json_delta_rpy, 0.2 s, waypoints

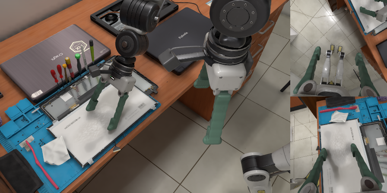R 692 -153 47, 41 41 -82, 71 -70 0, 87. L 434 2 296, 0 0 -100, 0 -100 0, 124. Camera 565 318 747, -1 -61 -79, -100 2 0

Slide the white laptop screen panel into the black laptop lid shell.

{"right": {"position": {"x": 0.0, "y": -0.1, "z": -3.0}, "rotation": {"roll": 0.0, "pitch": 0.1, "yaw": -0.2}}, "left": {"position": {"x": 0.0, "y": -0.3, "z": -0.1}}}
